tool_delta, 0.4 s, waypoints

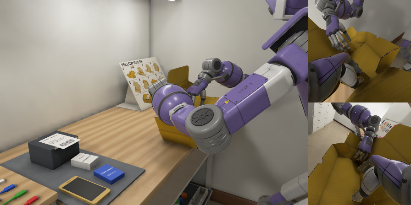R 186 337 1027, -5 100 -3, -78 -5 -62, 72, tips 10 3 124, 24 90 128, 3 89 128, -13 88 124. L 88 390 897, -1 100 1, -52 1 -85, 0, tips 15 -40 123, 22 -51 125, 5 -51 123, -13 -51 121. Base. Camera 1214, 0 28 96, 100 0 0

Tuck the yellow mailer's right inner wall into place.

R490461421500502482517t504492500i497508497m501509498r501511498 L499502512500502500500t505465480i497521489m500508496r501503499 B500500500
